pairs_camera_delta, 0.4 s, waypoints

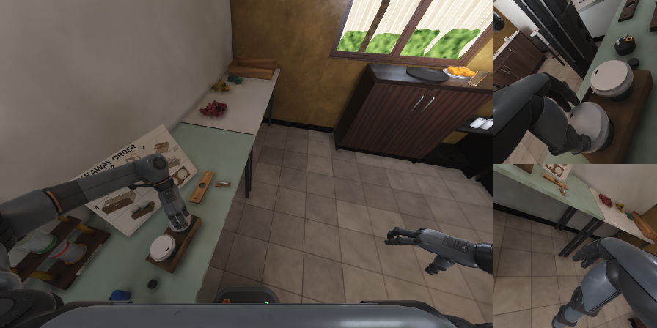R 493 272 495, -1 64 76, -64 -59 49, 92, tips 17 -7 124, 29 101 124, 6 101 124, -13 40 67. L -260 204 627, 0 67 74, -59 -60 54, 52, tips 17 -13 124, 27 -81 125, 6 -81 125, -13 -40 67. Base. Head 0 49. Camera 1529, 0 -66 -75

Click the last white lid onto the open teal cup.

R: thumb thumb_x=+0 thumb_y=-1 thumb_z=+0 index index_x=+0 index_y=+0 index_z=+0 middle middle_x=+0 middle_y=+0 middle_z=+0 ring ring_x=+0 ring_y=+0 ring_z=-1 | L: position x=+0 y=+8 z=+8 grip=-1 thumb thumb_x=+0 thumb_y=+0 thumb_z=+0 index index_x=+0 index_y=+0 index_z=+0 middle middle_x=+0 middle_y=+0 middle_z=+0 ring ring_x=+0 ring_y=+1 ring_z=+0 | base forward=+0 left=+0 turn_left=+0.0
